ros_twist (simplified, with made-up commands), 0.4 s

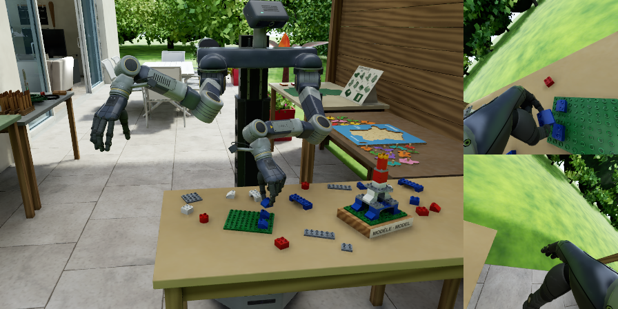R 562 -541 297, 0 0 -100, 91 -41 0, 96, tips 15 -12 123, 21 106 124, 4 106 125, -13 107 122, -28 104 102. L 584 -68 83, 0 1 -100, -93 -36 0, 16, tips 15 -25 124, 16 -66 125, 7 -45 63, -10 -42 56, -22 -41 51. Base. Camera 1658 -324 632, -94 12 -33, 12 99 0

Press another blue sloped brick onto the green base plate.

right_twist: {linear: {x: 0.000, y: 0.000, z: 0.000}, angular: {x: 0.00, y: 0.00, z: 0.00}}
right_gripper: {position: 0.096}
right_thumb: {thumb_x: 0.000, thumb_y: 0.000, thumb_z: 0.000}
right_index: {index_x: 0.000, index_y: 0.000, index_z: 0.000}
right_middle: {middle_x: 0.000, middle_y: 0.000, middle_z: 0.000}
right_ring: {ring_x: 0.000, ring_y: 0.000, ring_z: 0.000}
right_little: {little_x: 0.000, little_y: 0.000, little_z: 0.000}
left_twist: {linear: {x: 0.011, y: -0.120, z: -0.002}, angular: {x: -0.02, y: 0.00, z: -0.72}}
left_gripper: {position: 0.000}
left_thumb: {thumb_x: 0.000, thumb_y: 0.000, thumb_z: 0.000}
left_index: {index_x: 0.000, index_y: 0.000, index_z: 0.000}
left_middle: {middle_x: 0.000, middle_y: 0.000, middle_z: 0.000}
left_ring: {ring_x: -0.002, ring_y: -0.006, ring_z: -0.004}
left_little: {little_x: 0.000, little_y: 0.000, little_z: 0.000}
cmd_vel: {linear: {x: 0.000, y: 0.000}, angular: {z: 0.000}}
